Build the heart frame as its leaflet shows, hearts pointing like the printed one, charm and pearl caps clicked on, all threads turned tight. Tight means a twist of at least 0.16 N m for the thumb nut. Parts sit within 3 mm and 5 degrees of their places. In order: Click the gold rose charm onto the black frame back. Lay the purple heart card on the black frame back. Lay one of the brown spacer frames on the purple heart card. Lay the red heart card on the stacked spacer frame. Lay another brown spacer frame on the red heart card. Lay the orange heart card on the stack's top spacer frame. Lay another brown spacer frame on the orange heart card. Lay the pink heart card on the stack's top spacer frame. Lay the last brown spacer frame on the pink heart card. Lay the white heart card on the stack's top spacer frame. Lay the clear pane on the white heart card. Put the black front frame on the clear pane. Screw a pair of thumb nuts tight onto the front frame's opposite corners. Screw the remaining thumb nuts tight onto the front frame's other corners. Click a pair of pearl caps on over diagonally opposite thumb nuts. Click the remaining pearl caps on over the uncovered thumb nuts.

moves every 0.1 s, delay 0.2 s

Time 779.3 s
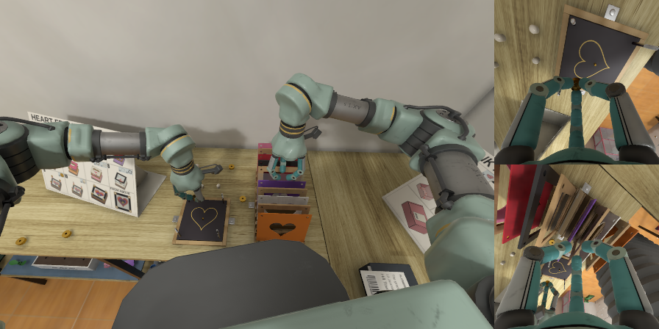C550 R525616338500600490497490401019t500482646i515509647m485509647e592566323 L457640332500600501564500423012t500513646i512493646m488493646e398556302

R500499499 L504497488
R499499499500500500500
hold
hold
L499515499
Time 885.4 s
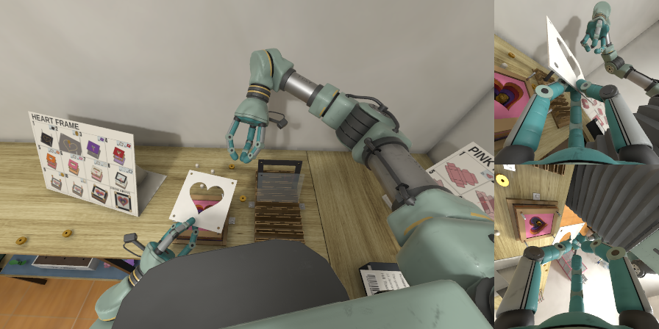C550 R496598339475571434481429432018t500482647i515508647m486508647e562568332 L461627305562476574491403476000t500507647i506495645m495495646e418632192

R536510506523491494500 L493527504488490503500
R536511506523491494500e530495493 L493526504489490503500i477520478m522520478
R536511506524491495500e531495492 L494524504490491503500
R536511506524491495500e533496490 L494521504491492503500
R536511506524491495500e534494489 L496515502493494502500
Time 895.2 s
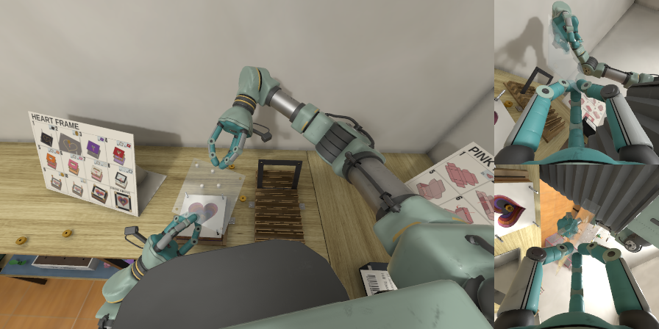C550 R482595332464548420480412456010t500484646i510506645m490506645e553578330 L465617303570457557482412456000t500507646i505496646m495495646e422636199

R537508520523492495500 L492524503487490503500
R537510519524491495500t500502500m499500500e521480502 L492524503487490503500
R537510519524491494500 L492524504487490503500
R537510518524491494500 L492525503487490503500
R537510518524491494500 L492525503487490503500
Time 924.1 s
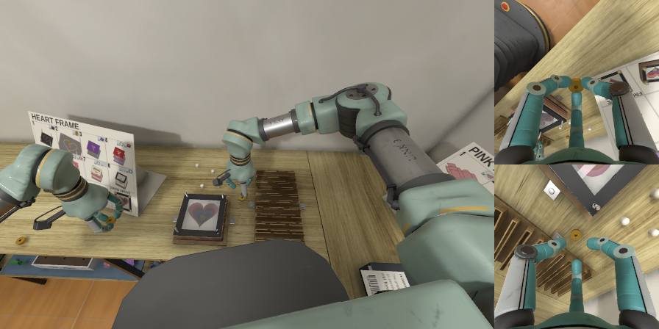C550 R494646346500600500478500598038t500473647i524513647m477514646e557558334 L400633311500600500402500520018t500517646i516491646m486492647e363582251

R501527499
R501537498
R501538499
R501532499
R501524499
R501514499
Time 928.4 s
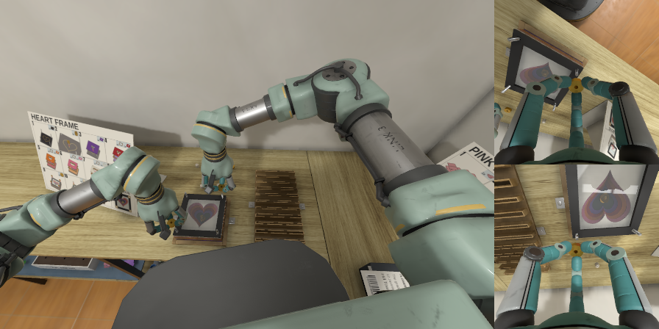C550 R477635340500600500420500560018t500483646i514508646m485509646e542548333 L444635309500600500447500415018t500517646i516492646m486491647e383592278

R501500499 L501500500i488506494
R501509499 L500509500t501494497
R500519499500500499500 L499519500
R500522499 L499522500
R500519499 L499520500
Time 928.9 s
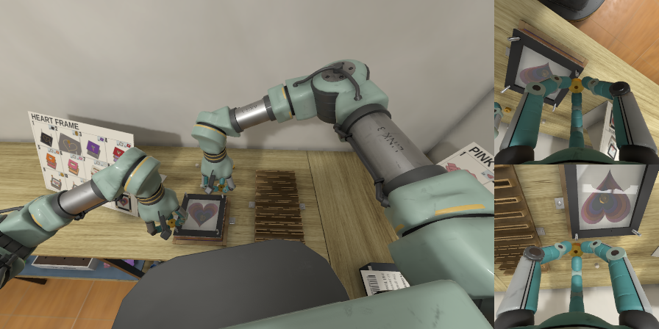C550 R477636340500600500420500560018t500483646i514508646m485509646e542548333 L444636310500600500447500415019t500518646i515491646m485492647e384592278

R500515499 L500515499
R501512499501500500500 L501512499
R501508499
hold
Ri490491494m511492494
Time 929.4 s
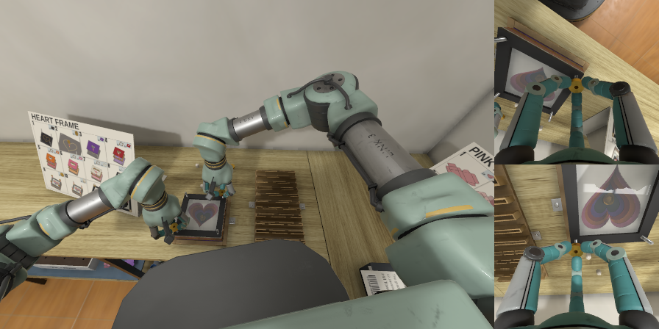C550 R477643340501600500420501560018t500483646i514508646m485509646e540553333 L444643310500600500447500415019t500518646i515491646m485492647e384597274

hold
L501499499
hold
hold
hold
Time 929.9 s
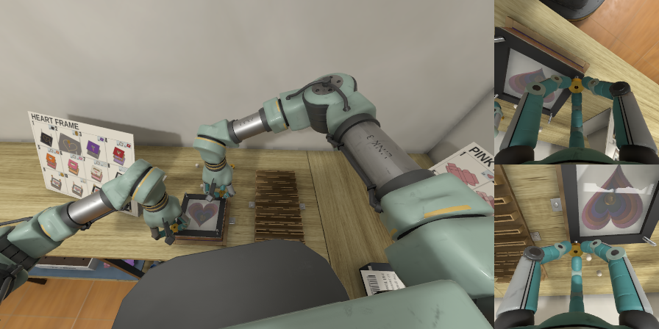C550 R477644340501600501420500560018t500482646i514507646m485509646e540554333 L444644310500600500447500415019t500518646i515491646m485492647e384597274

hold
hold
L501499499
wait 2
R501504499 L501504499e500498501
R501508499 L501508499
R501511499 L500511499
R501510499500504500500 L500510499500504501500
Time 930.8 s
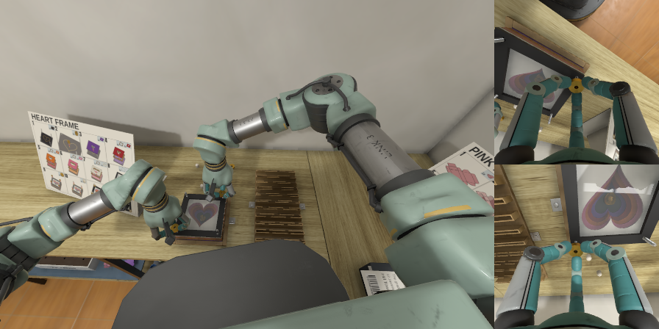C550 R477644340501600501420500560018t500482646i514507646m485509646e540554333 L444645310500600500447500415019t500518646i515491646m485492647e384597274

R501507499500524500500e501515499 L500507499500524501500
R501503499500547500500e504517499 L501503499500548500500
R501501500500566500500m511491493 L501500500500568500500
R501499499500575500500 L500499500500578500500t501493497i488508493m511505495
R501499499500579500500 L500499500500581500500t501492497i487509493m512505494
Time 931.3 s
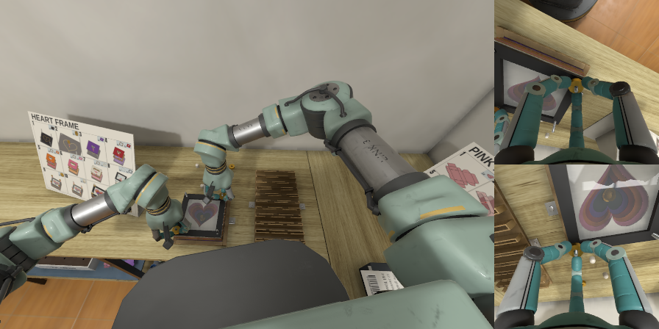C550 R477648340501600500432500573018t500482646i514507646m485510646e540558333 L444648310500600500433500426019t500517646i515491646m485492647e384596274

R501499499500580501500 L500499500500582500500t501490496i486510492m514506493
R501499499500581501500 L501499500500583500500t501491496
R501499499500581500500e508521497 L501499500500583500500t501491496i486509492
R501499499500581500500i488492494m509490494 L501499500500584500500t501491496
R501499499500581500500 L501499500500584500500
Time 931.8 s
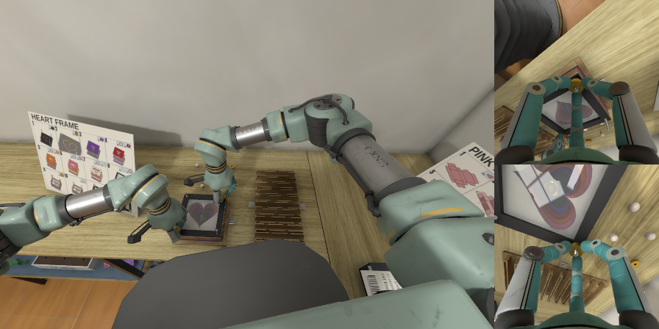C550 R477648340501600499526500597018t500482646i515507646m485509645e542564332 L444648310500600500402500522018t500517646i515491646m485492646e381586279

R501499499500581500500 L501499500500584500500
R501499499500581500500 L501499499500583500500e502469515
R501499499500581500500e505525494 L501499499500583500500
R501499499500581500500 L501499499500583500500
R501499498500581500500 L501499499500584500500
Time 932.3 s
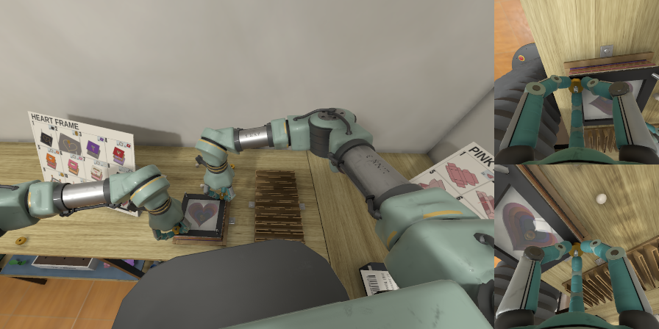C550 R477648340500600499597500524018t500482646i515508647m485509645e545572331 L444648310500600500475500597018t500517646i515491646m485492646e380576284

R501499499500581500500 L501499499500584500500
R500499499500581500500 L501499499500584500500
R500499499500581500500e500526490 L501499499500583500500
R500499499500581500500 L500499499500583500500
R500499499500580500500 L500499499500583500500t501492496i486510492m514505493
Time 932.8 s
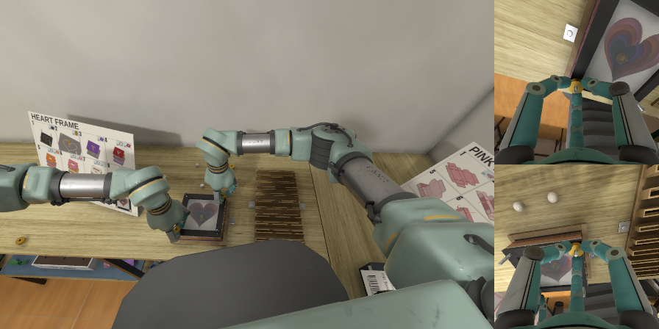C550 R477648340499600499568500427018t500483646i515508647m485509645e547581329 L444648310500600500575500566018t500517646i515491646m485492646e382564289

R500499499500580500500 L500499499500582500500
R500499499500579500500e496517492 L500499499500582500500
R500499499500578500500e496510495 L500499499500581500500
R500499499500577500500e496503498 L500499499500580500500
R500499499500577500500i488492493m509489495e496499500 L500499499500579500500
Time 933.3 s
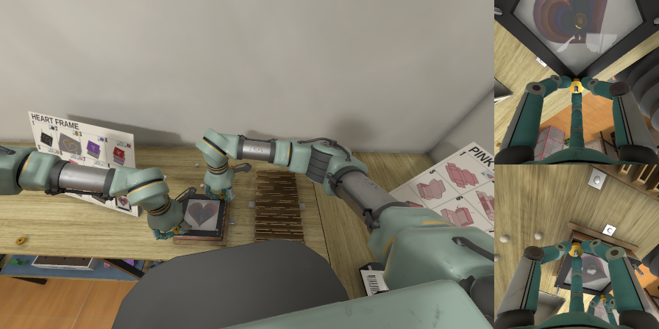C550 R477648340499600500469500405018t500482646i515507647m485509645e547590325 L444649309500600500593500464018t500517646i515491646m485492646e385554293

R500499499500577500500e497497501 L501499499500579500500
R500499500500578500500 L501499500500580500500
R501499500500579500500 L501499500500582501500e526471515
R501499500500580500500 L500499500500583501500
R501499500500580500500 L500499499500582501500
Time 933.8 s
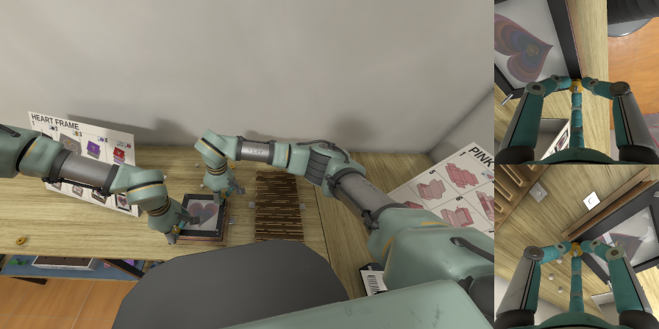C550 R477648340500600501403500476018t500482646i514507647m485508646e546590325 L444649309500600500515500401018t500517646i516491646m485492646e391544298

R501500500500564500500 L500499499499566500500t501491496m513505494
R501500499500541500500 L500499499499542500500
Lt501492497i487509493m512504495
Lt501494498i490507495m508502497
Lt501495498
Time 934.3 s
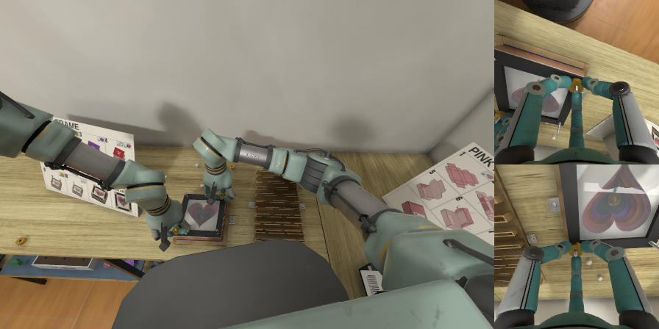C550 R477649340501600501422500563018t500482646i514507647m485508646e544595322 L443649310500600500428500431018t500517646i516491646m486492646e401535302

R502499499 Lt501494497i488508493m510503496
Rt500511495i490493494m509491494 Lt501493497i487508493m510504496
Rt500505498i495497498m504496498 L501499499t500497499i494504497m504502498e497505499
Rt500499500i501500500m499500500 Lt500501500i501500500m499500500e494505498
R502498499t500498500i501501500m498501500 L502498499t500502500i502499500m498499500
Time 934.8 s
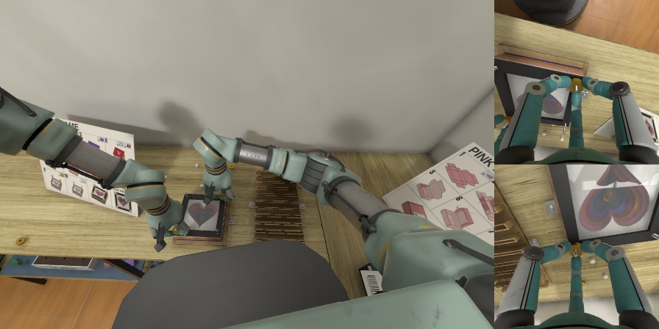C550 R477649340501600501426500568018t500482646i514508646m485508646e544596322 L443649310500600500424500435019t500517646i516491646m486491646e401534303

R502498500500498500500t500497500i502501500m497501500 L501498499500498500500t500503500i502499500m497498500
R501498499500482500500t500496500i503501500m497501500 L502498498500481501500t500504500i503498500m497498500
R501498499500459500500t500495500i506503499m496502500e503483509 L501498498500459501500t500505500i504498500m495497500
R501498499500438500500i506503499e504472514 L502498498501438500500i503498500
R501498499500426500500i504502500e504462518 L500498499501425500500
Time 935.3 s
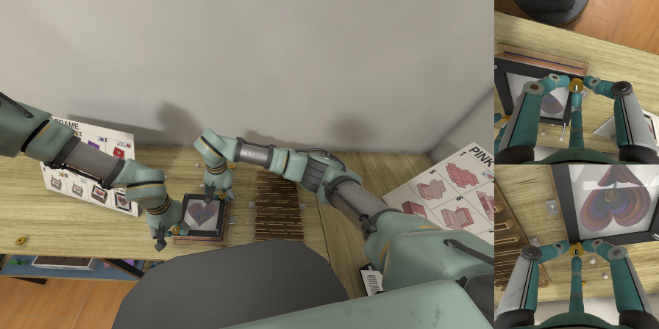C550 R477648340501600500424501565025t500479646i517510647m482510646e545595322 L444648310500600499426500433026t500521646i519490646m482490647e400535302

R501498499500421500500i501501500m499501500 L500499499501420500500
R501498499500419500500 L500499499500418500500
R501498499500418500500 L501499500500417500500t500501501
R501498499500417500500 L501499499500416500500
R501499499500417500500 L500499499501416500500
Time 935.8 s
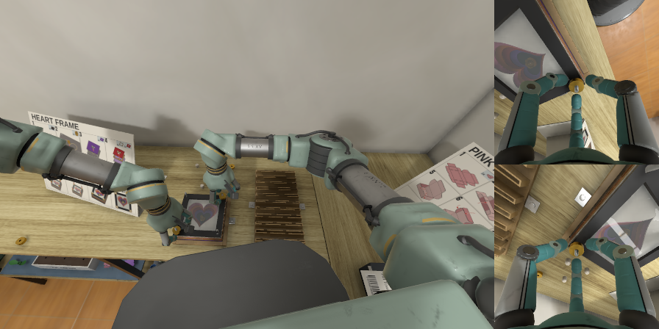C550 R477648340501600501402501480034t500475646i522512646m479512646e546583328 L444648309500600500508500400033t500524646i522488646m479487647e392544298

R501499499500417500500 L500499499501416500500
R501499499500418500500 L500499499501417501500
R501498499500418500500 L501498499500417500500
R501498499500418500500 L501499499500417500500
R501498499500417500500 L501499499500416500500
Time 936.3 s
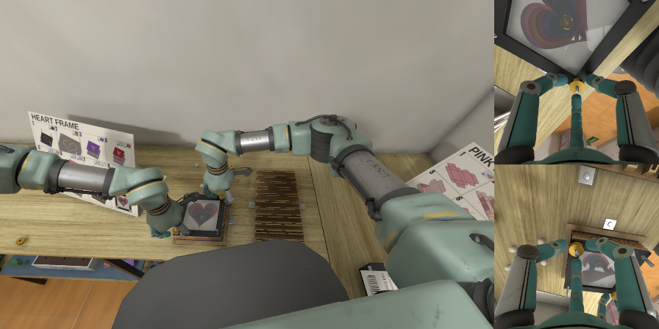C550 R477648340499600501473501404034t500475646i522513646m479512646e546574331 L444648310500600500593500462034t500525647i522488646m478487647e385555293

R501499499500417500500 L501499499500416500500
R501498499500417500500 L500499499501416501500
R501499500500417500500 L500499499500417501500
R501498499500417500500 L501499499500417501500e497525490
R501498500500418500500e492488501 L501498499500418500500
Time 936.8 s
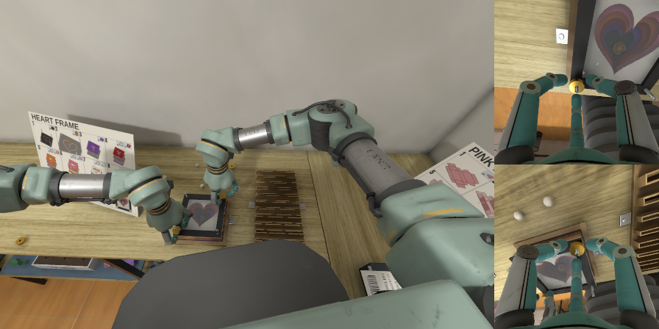C550 R477648340499600500572500431034t500475646i522513646m479512646e544566332 L444648310500600500576500565034t500525647i522488646m478487647e381567288

R501498499500419500500 L501498499501418500500
R501499499500420500500 L501498499501419500500
R501499499500419501500 L501499499501418501500
R501499499500418501500 L501499499500418500500
R501499499500417500500 L501499499500417500500
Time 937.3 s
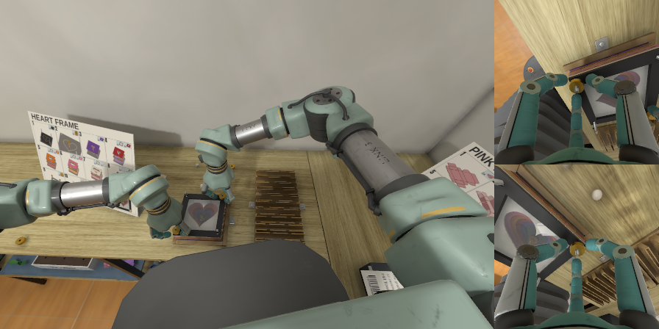C550 R477648340500600499595500531034t500475646i522513646m479512646e541559333 L444648309500600500478500597034t500525647i522488646m478487647e380576283

R501498499500417500500 L501499499500417500500
R501498499500417500500 L501499499500416500500
R501499499500418500500 L501499499500416501500
R501499499500417500500 L501499500500416501500
R501499499500417500500 L501499500500417501500
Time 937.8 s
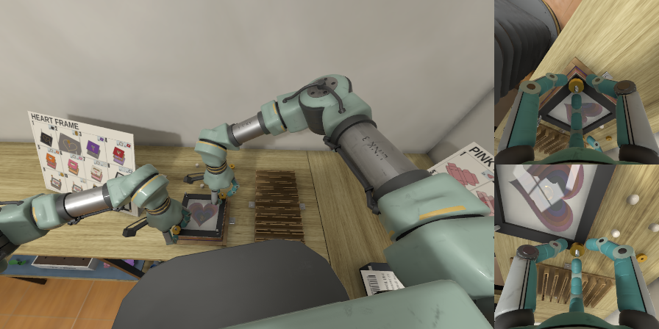C550 R477648340501600499517500599034t500475646i522513646m479512646e538554333 L444648309500600500403500525034t500525647i522488646m478487647e381587278

R502498499500417500500 L501499499500417500500e509524489
R501498499500432500500 L501499499501432500500
R501499499500456500500 L501499499501456500500
hold
L501499499500492500500
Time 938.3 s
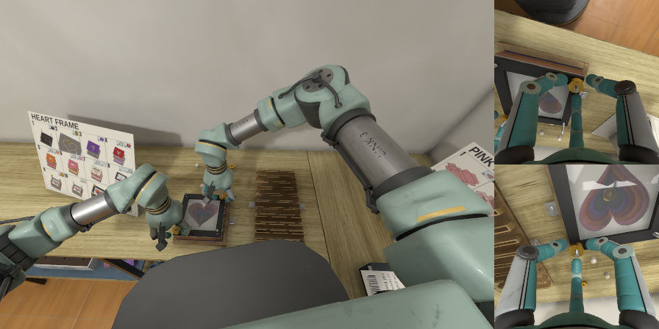C550 R477648340501600500422501562034t500475646i522513646m479512646e535550333 L444648310500600500432500427034t500525647i522488646m478487647e384597274

hold
hold
Rt500501500 Lt500498500m501501500
Rt500505500i496498500m504498500 Lt500494500i496502500m504503500
R501499499 L501499499
R501500499t500505500i496498500m504498500 L501500499t500494500i496502500m505503500
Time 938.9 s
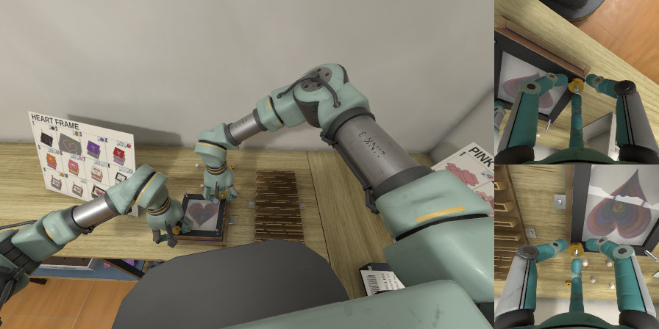C550 R477648340501600500411501546034t500475646i522513646m479512646e535550332 L444649310500600500447500415034t500525647i522488646m479487647e385599273

Rt500505500i496498500m504497500 Lt500494500i496502500m505503500
Rt500505500i496498500m504498500 Lt500494500i496502500m505502500
R501500499500505500500t500499500i496498500m504497500 L501500500500505500500t500500499i496502500m501500500
R501500499500524500500i496497500m500500499 L501500500500525500500t500495497i495503498m505503497
R501500499500546500500t500505498i497498498m504497498 L501500500500548500500t500490495i491506495m511506494
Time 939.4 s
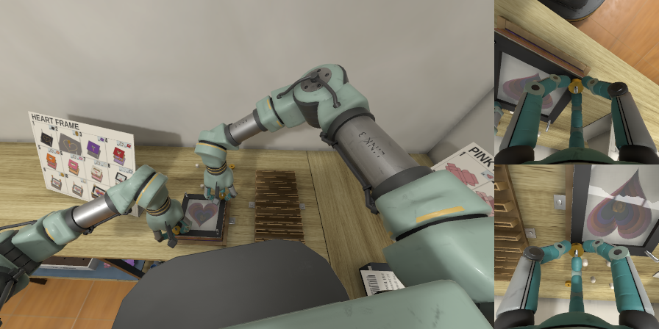C550 R477649340501600500412501547022t500482647i516510647m483510647e535550333 L444649310500600500447500415021t500517648i517490647m484491647e385599273

R502500499500565500500t500510496i492495495m509494495 L501499500500567500500t500486494i487508492m515508492
R502499499500575500500t500513495i487494492m514491492 L501499500500577500500e491470515
R502499499500579501500i486493492m514490492 L501499500500581500500
R502499499500580500500i487494493e508517501 L501498499500583500500t500488495
R501499499500581500500 L501498499500583500500
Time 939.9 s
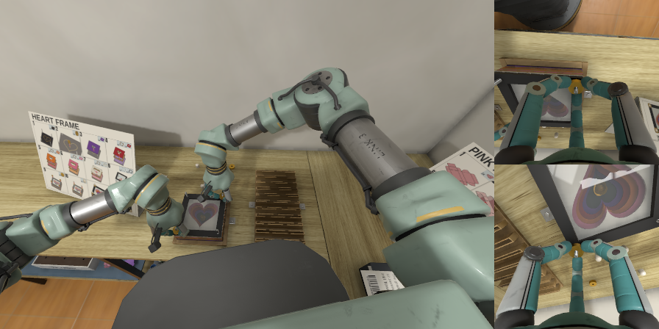C550 R477649340501600500450501586019t500483646i515508646m485510646e536552333 L444649310500600500409500458019t500517647i515491646m485492646e383593276

R501499499500581500500 L501499499500583500500
R501498499500581500500 L501498499500583500500
R501498499500581500500 L501499498500583500500
R501499498500581500500 L501499498500584500500
R501498498500581500500 L501499498499584500500
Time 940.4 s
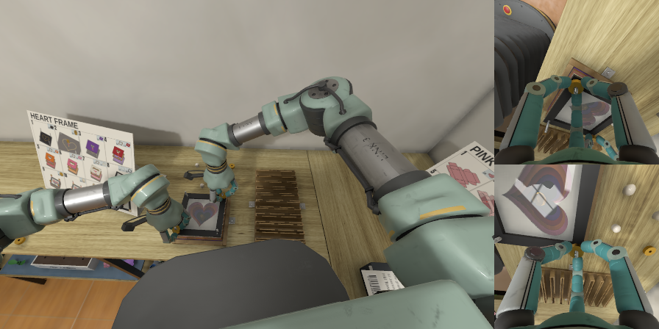C550 R477648340501600499551501586018t500483646i515508646m485511646e539556333 L444648310500600500421500561018t500516647i515491646m485491646e381581281

R501498498501581500500 L501499498499584500500
R501499498500581500500i486495493m512489492 L501499498499583500500e505470514
R501499498500581500500e508521497 L501498498500583500500
R501498498500581500500 L500498499500583500500
R501499498500581500500 L500499499500583500500
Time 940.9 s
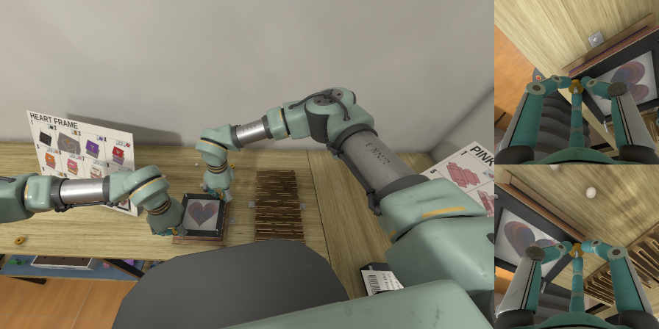C550 R477648340500600499600500497018t500483646i515508646m486511646e542561332 L444648309500600500519500598018t500516647i515491646m485492646e381571286

R501498498500581500500 L500499499500583500500
R500499499500581500500 L500499499500583500500
R500499499500581500500 L499498499500584500500
R500499499500581500500 L499498499500584500500
R500498499500581500500 L500499500500584500500
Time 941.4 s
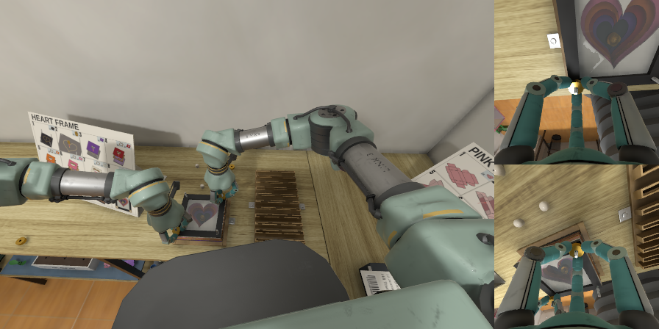C550 R477649340499600500546500411018t500483647i515508646m486510646e545570331 L444649309500600500596500528018t500516647i515491646m485492646e383561290

R500498499500581500500e501515496 L500499500500583500500e517470515
R500498499500581500500e500523493 L500499500500583500500
R500499500500581500500 L499498500500583500500
R500499500500581500500 L500498500500584500500
R500499500500581500500t500512495i486495494m512489494 L500499500501584500500
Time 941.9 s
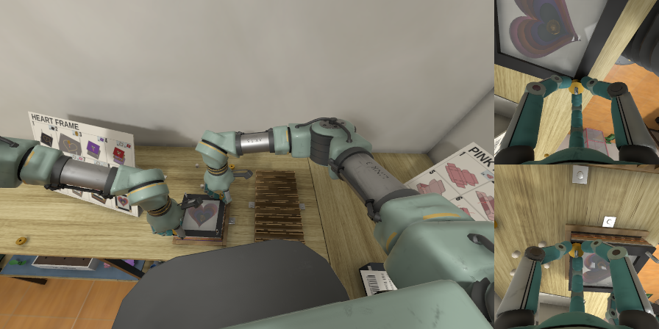C550 R477649340500600501445501417018t500483646i515508646m486510646e546577330 L444649309500600500569500427018t500516647i515491646m485492646e388550296

R500498500500581500500 L500499501501584500500
R501498500500581500500 L500499500500583500500
R501499500500577500500 L500498500500579500500
R501499500500557500500m512488492 L501499500500559500500
R501499499500534500500 L501498500500536500500i489507494m514509492
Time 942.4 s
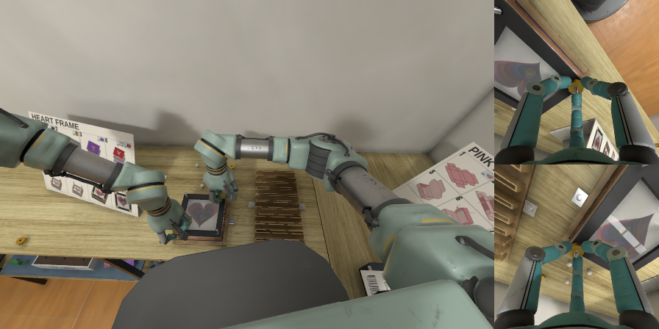C550 R477649340501600501400501508018t500483647i515509646m486510647e546587326 L444649310500600500466500406018t500516647i515491646m485491646e396539301

hold
R501499499
hold
hold
R501498499t500509496i490495495m510492494 Lt500491496i491506496m511507495e497504499
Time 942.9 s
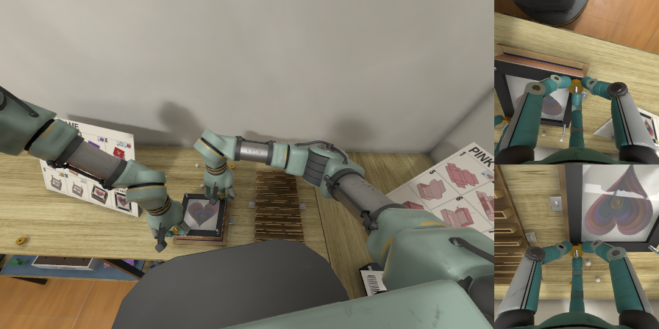C550 R477649340501600500416501555018t500483647i514509646m485510647e545591324 L444649310500600500424500435019t500516647i515491646m485492646e402534303

Rt500503499i497498499m503497499 L501497499t500497499i497502499m504502499e493506497
R501497499t500499500i501500500m499500500 L501497499500499500500t500501500i501500500m499500500
R501497499500495500500t500498500i502501500m498501500 L501497499500494500500t500502500i502499500m498499500
R501497499500476500500t500497500i502502500m497501500 L501498499500475500500t500503499i503498499m497498499
R501498499500454500500t500496500i503503500m497502500 L501498499501452500500t500504499i503498499m497498499
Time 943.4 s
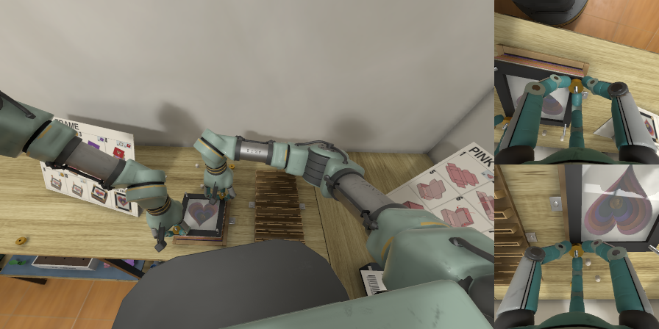C550 R477649340501600500416501555021t500482647i516509647m484511647e545591324 L444649310500600500424500435022t500518647i517490647m483491647e400535302

R501498499500435500500t500494500i505503500m495502500 L501498498501433500500t500506500i505497500m496497500
R501498499500425500500m497501500e502473511 L500499498500423500500t500505500i503499501
R501498499500421500500 L500499499500419500500
R501498499500420501500 L500499499500417500500
R501499499500420500500 L501499499500417501500
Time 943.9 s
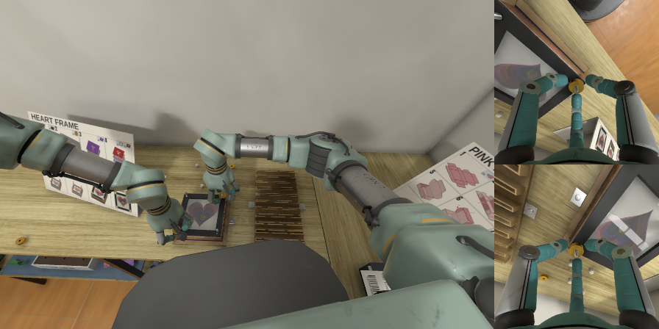C550 R477648340501600501400501491033t500475647i521513647m479513647e546585327 L444648309500600500482500402033t500525647i522488646m479488647e394541299

R501499499500420500500 L501499499500417501500
R501499499500420500500 L501499499500417500500
R501498499500419500500 L500499499501416500500i500499500
R501498499500419500500 L500499499501416500500
R501498499500419500500 L500498499501416501500
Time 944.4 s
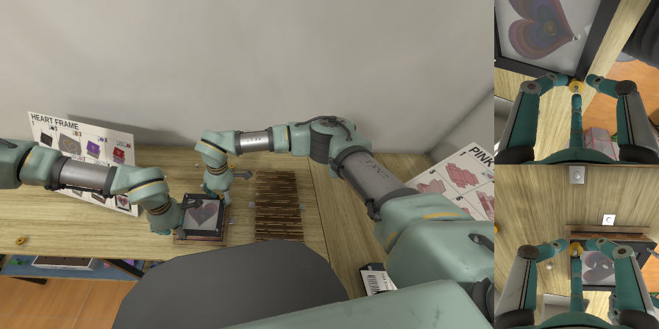C550 R477649340500600501458501409034t500475647i522513647m479513647e546575330 L444649310500600500579500439034t500525647i522488647m479488647e387552294

R501499499500419500500 L501498499501417501500
R501499499500420500500 L501499499500417500500e493526489
R501499500500420501500 L501499499500417500500
R501498500500420501500 L500499499500416500500
R501498499500419500500 L501499499501416500500
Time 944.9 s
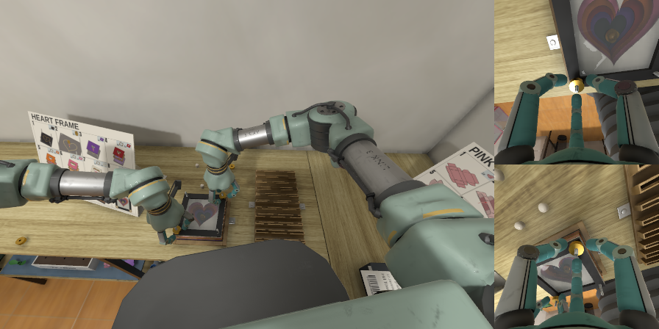C550 R477648340500600500560500420034t500475647i522513647m479513647e544567332 L444649310500600500590500543034t500525647i522487647m479488647e382563290

R501498499500419500500 L501499499501416500500
R501499499500419500500e493489500 L501499499501417501500
R501499499500419500500 L501499499500417500500
R501499499500419500500 L501499499500417500500
R501499499500419500500 L501499499500416500500
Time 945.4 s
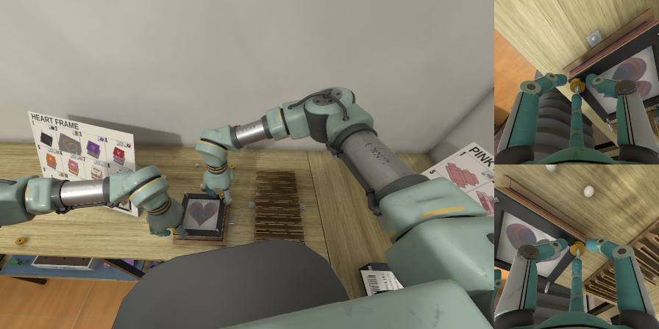C550 R477649340500600499599500513034t500475647i522513647m479513647e542561333 L444649310500600500502500600034t500525647i522487647m479488647e381573285

R501499499500419500500 L501499499500416500500
R501498499500419501500 L501498499500416501500
R501498499500419501500 L501499499500417501500
R502498499500419500500 L501499499500417500500
R501499499500419500500 L501499499500417500500
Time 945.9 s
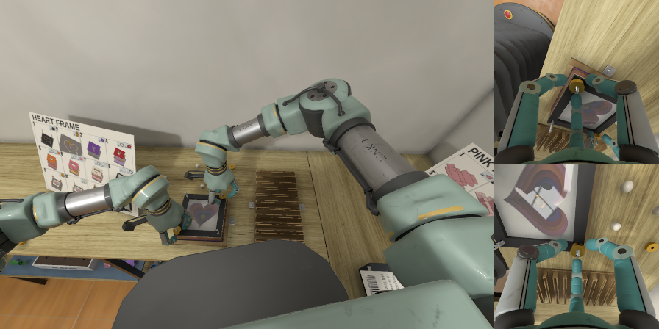C550 R477649340501600499537500593034t500475647i522513647m479513647e539556333 L444649310500600500412500547034t500525647i522487647m479488647e381585280

R501499499500419500500 L501499499501417500500
R501499499500419500500 L501499499500417501500
R501498499500423500500 L501499499500421501500
R502498499500443500500 L501499499500441500500
R501499499500466500500 L501498499501464500500
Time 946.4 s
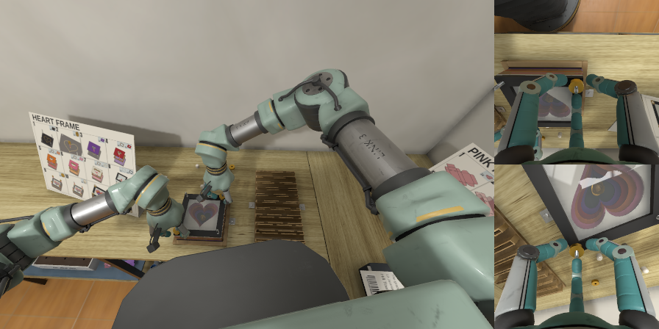C550 R477649340501600500436500577034t500475647i522513647m479513647e536552333 L444649310500600500417500444034t500525647i522487647m479488647e384596275

hold
hold
hold
hold
hold
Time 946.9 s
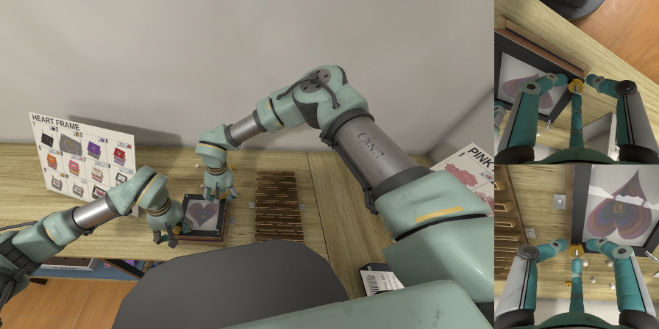C550 R477649340501600500411501546034t500475647i522513647m479513647e535550332 L444649310500600500448500415034t500525647i522487647m479488647e385599273

Rt500505500i496497500m505497500 L501499499t500496500i496503500m504502500
R501499499t500506500 L501500499t500495500m504503500
R501500499t500506500i496497500m505496500 Lt500495500i495503500m505503500
Rt500506500i495497500m505496500 L501501499t500495500i495503500m505503500
R501500499500501500500t500506500i495497500m501499499 L501500499500501500500t500495500i495503500m505503500
R501500498500505500500t500501499i495497500 L501500499500506500500t500495500i499500500m500500499
R501500498500524500500t500504498i497498498m506496497 L501500499499526500500t500497500i500500499m500500499
